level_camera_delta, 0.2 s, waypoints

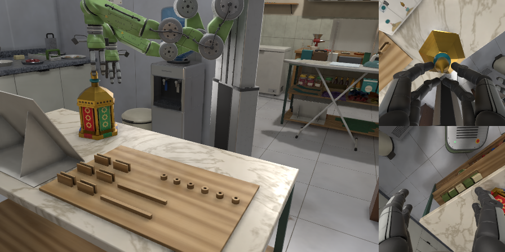R -390 315 1506, 0 100 0, 42 0 -91, 126, tips 18 -74 147, 18 74 147, -18 74 147, -18 -74 147. L -369 224 1198, 0 100 -1, -33 1 95, 32, tips 19 25 146, 18 -23 146, -18 -10 146, -18 9 146. Base. Camera 1315, 1 35 94, 100 -3 0

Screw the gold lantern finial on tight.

R500500500500500500500 L500484500500501500516t500507500i500491500m500482500r500519500 B500500500
